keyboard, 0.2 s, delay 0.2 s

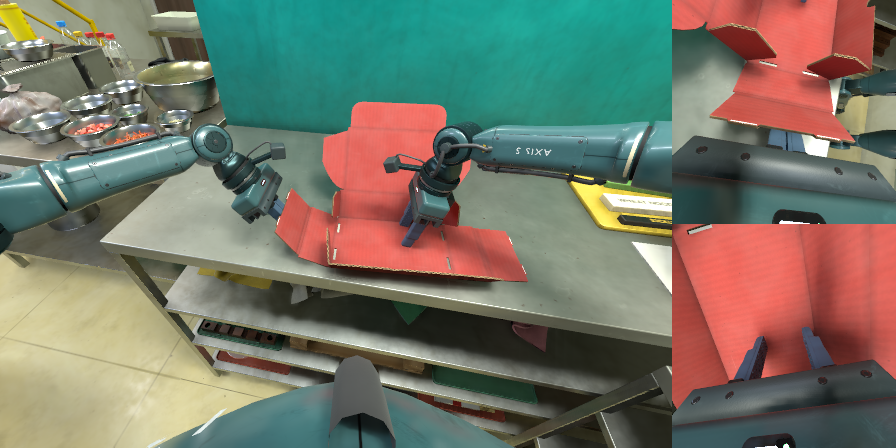R 149 419 418, -22 97 2, 9 0 100, 50. L -88 396 415, 59 80 -7, -12 0 -99, 0. Base. Head 4 44. Camera 435, 0 69 72, 100 0 0

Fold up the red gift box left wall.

L> d4 r4 s1 z5
